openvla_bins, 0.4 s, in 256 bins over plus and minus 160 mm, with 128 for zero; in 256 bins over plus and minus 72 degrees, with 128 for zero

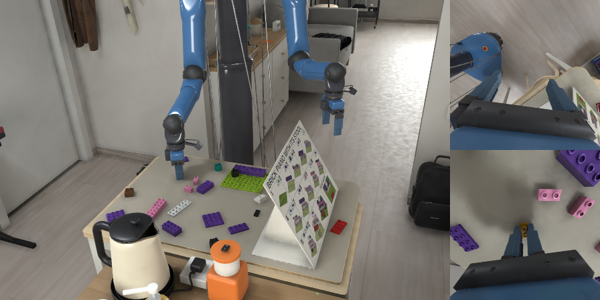R -177 99 1716, 5 87 49, 10 48 -87, 15. L 420 -92 1719, 6 87 49, 22 46 -86, 94. Base. Camera 938, -6 -87 -49

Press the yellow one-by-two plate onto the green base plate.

154 105 111 128 133 131 0 128 128 128 128 128 128 255 128 128 128
